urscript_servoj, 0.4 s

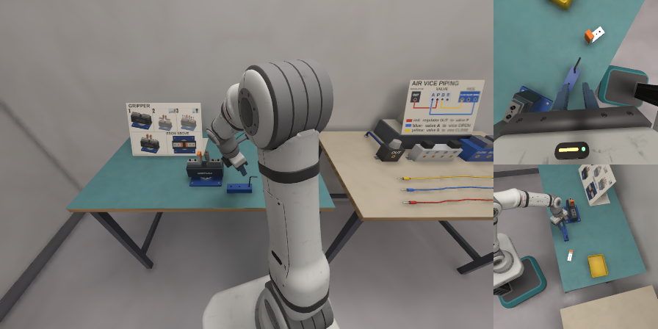R joints -8 16 114 -26 51 -81, 530 -9 158, 9 -33 -94, -96 -27 0, 26. Torso joints 490. Base. Head -17 41. Camera 4 126 669, 72 -22 -66, -29 -96 0
servoj([-0.1419, 0.2733, 1.9898, -0.4552, 0.8818, -1.4055])
rq_move(194)
set_torso([0.490])
set_base([0.000, 0.000, 0.0000])
set_head([-0.2904, 0.7223])

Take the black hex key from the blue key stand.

servoj([-0.0129, 0.3027, 1.9284, -0.2152, 0.9122, -1.4572])
set_base([0.000, 0.000, 0.0001])
set_head([-0.2897, 0.7207])
